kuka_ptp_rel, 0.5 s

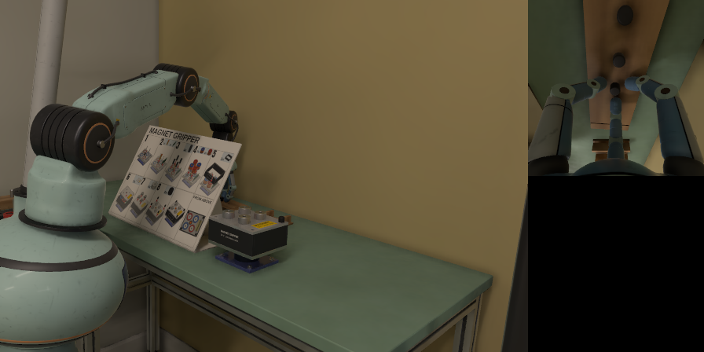R joints -44 64 47 -6 63 54, 471 479 33, 1 0 -100, 99 -14 0, 29, tips 0 -23 147, 19 11 147, -20 11 147. Torso joints 268. Base. Camera -120 -1060 472, 42 88 -22, 90 -43 5

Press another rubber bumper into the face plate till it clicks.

PTP_REL {A1 0.03, A2 -0.34, A3 0.80, A4 0.36, A5 -0.80, A6 -0.14}
GRIP(17.7)
SET_thumb({thumb_x 0.0, thumb_y 5.9, thumb_z 0.0})
SET_index({index_x -3.9, index_y -3.0, index_z 0.0})
SET_middle({middle_x 5.1, middle_y -2.9, middle_z -0.1})
